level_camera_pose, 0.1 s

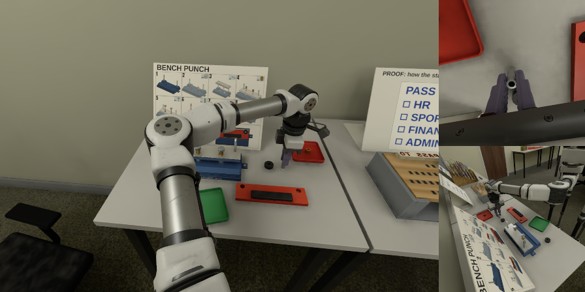R 221 478 498, 1 100 0, -10 0 -99, 13. Base. Head 5 40. Camera 516, 0 64 77, 100 0 0
R555620374501600500490500401013 B500500500 E500500

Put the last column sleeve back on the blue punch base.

R555617374501600500490500401009
